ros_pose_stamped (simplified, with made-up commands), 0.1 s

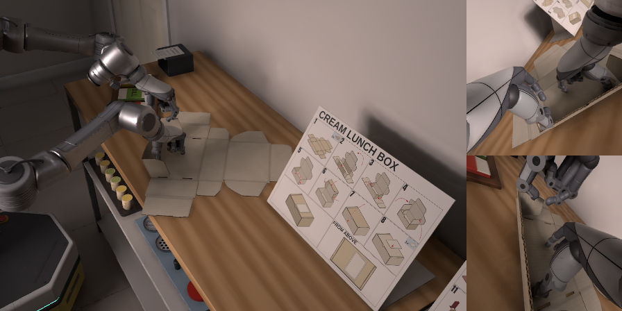R 725 -25 17, 1 0 -100, 55 83 1, 63, tips 10 -4 133, 16 104 136, 7 48 69, -11 46 61. L 690 66 95, 6 0 -100, -100 -2 -6, 6, tips 17 -35 122, 19 -67 124, 7 -47 80, -10 -44 71. Base. Camera 1030 -1174 920, -8 79 -60, 99 10 0
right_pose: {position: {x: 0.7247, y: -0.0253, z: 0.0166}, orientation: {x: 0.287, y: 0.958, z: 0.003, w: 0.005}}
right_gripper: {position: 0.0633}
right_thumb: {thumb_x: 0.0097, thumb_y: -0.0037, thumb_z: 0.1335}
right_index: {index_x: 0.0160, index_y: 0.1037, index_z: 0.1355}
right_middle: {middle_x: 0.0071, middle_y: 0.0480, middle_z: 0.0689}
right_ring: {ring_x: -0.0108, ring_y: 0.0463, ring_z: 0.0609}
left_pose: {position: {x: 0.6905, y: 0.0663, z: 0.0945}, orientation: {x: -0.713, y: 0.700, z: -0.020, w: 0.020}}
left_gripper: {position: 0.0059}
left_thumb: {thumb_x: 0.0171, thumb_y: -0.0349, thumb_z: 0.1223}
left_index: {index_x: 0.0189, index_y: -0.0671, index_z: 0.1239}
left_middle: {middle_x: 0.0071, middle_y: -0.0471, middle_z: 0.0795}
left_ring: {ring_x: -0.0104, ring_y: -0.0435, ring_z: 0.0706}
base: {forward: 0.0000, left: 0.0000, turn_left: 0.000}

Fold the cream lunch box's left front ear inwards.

right_pose: {position: {x: 0.7264, y: -0.0253, z: 0.0151}, orientation: {x: 0.288, y: 0.958, z: 0.003, w: 0.004}}
right_gripper: {position: 0.0435}
right_thumb: {thumb_x: 0.0097, thumb_y: 0.0032, thumb_z: 0.1345}
right_index: {index_x: 0.0160, index_y: 0.0984, index_z: 0.1366}
right_middle: {middle_x: 0.0071, middle_y: 0.0485, middle_z: 0.0703}
right_ring: {ring_x: -0.0108, ring_y: 0.0460, ring_z: 0.0623}
left_pose: {position: {x: 0.6922, y: 0.0662, z: 0.0930}, orientation: {x: -0.713, y: 0.700, z: -0.020, w: 0.019}}
left_gripper: {position: 0.0065}
left_thumb: {thumb_x: 0.0168, thumb_y: -0.0347, thumb_z: 0.1224}
left_index: {index_x: 0.0185, index_y: -0.0668, index_z: 0.1236}
left_middle: {middle_x: 0.0071, middle_y: -0.0470, middle_z: 0.0802}
left_ring: {ring_x: -0.0104, ring_y: -0.0438, ring_z: 0.0710}
base: {forward: -0.0001, left: 0.0000, turn_left: 0.000}
